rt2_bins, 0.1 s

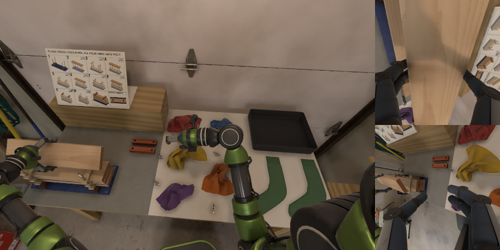R 486 -38 371, 42 46 -78, 0 -86 -50, 40, tips 0 -29 146, 12 28 147, -12 28 147. L 595 492 269, 56 -18 -81, 78 -23 59, 93, tips 0 53 145, 12 -57 146, -12 -57 146. Base. Camera 108 -11 977, 60 -11 -79, -18 -98 0

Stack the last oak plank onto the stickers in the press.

0 128 128 128 128 128 128 175 128 128 128 128 128 128 128 128 128 128 129 118 128 128 128 97 128 128 128 128 128 128 128 128 128 128 128 128
